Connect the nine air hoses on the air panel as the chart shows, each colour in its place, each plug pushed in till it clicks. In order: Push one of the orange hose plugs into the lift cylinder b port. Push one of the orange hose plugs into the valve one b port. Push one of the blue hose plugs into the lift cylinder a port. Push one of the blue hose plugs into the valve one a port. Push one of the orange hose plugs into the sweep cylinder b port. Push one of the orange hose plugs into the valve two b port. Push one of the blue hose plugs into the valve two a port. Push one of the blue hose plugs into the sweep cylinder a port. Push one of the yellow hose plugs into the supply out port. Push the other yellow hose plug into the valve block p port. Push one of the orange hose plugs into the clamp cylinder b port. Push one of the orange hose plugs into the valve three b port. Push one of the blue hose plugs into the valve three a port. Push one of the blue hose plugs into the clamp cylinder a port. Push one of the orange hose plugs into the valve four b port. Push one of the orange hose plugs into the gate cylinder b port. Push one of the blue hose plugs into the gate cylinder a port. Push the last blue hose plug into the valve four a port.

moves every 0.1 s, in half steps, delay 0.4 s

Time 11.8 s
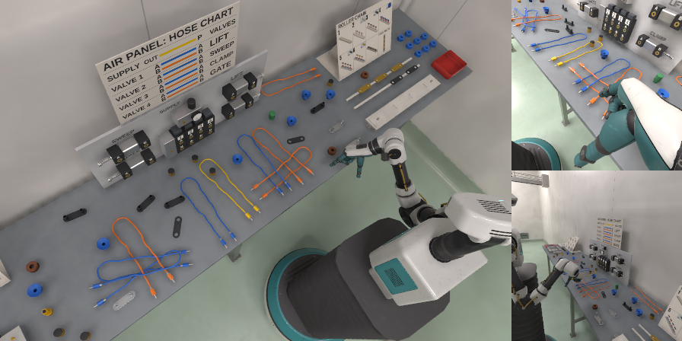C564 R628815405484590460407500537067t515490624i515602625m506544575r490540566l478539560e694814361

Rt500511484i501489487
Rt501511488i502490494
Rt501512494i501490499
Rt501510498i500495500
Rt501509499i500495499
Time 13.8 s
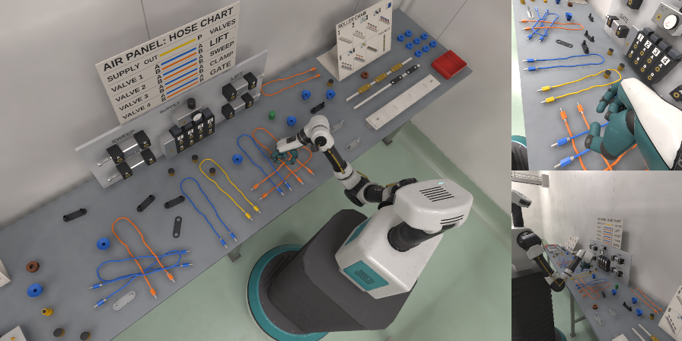C564 R555819405499593463400500503010t518529606i518565608m506544574r490540566l479539560e631814380

hold
hold
hold
hold
hold
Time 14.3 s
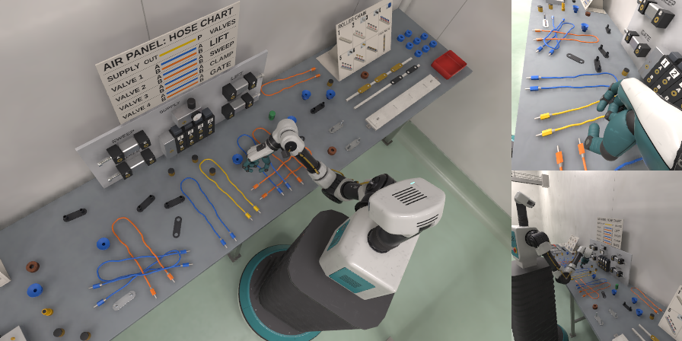C564 R537819397503593463400500492011t518529607i518566608m506544574r490540566l479539560e619813381

hold
hold
hold
hold
hold
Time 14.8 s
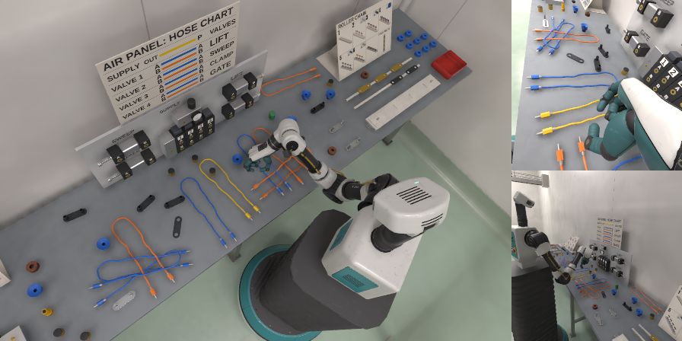C564 R538819397502593463400500493011t518529607i518566608m506544574r490540566l479539560e618813381

R489506515504502500500
R477516534508504501500
R466526555514506502500
R461532566516508503500
R457536575521510502500
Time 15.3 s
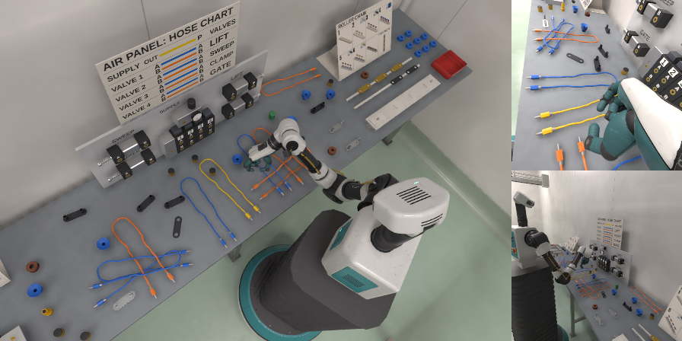C564 R538819398502593463400500493011t518529607i518566608m506544574r490540566l479539560e618813381

R453540580523510501500
R456538575524508499500
R461536566522506499500
R469532552522506499500
R475528539518504499500
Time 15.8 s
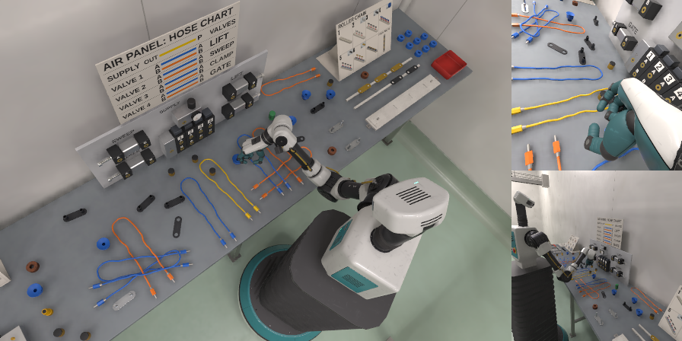C564 R529827413499597475400499499011t518529607i518566608m506544574r490540566l479539560e609811382

R487516521513502499500
R494504508506502500500
hold
hold
hold
